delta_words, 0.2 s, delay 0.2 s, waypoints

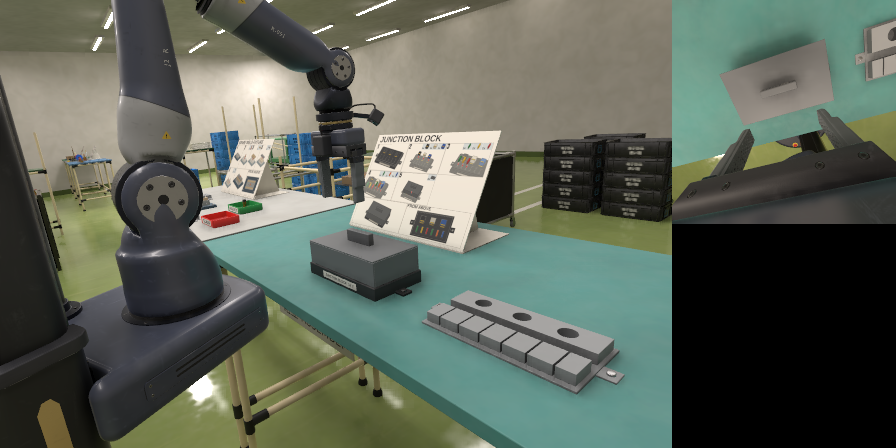R -1 138 754, 1 100 0, 59 0 -80, 90. Base. Camera 1173, -2 25 97, 100 9 0

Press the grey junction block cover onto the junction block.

done
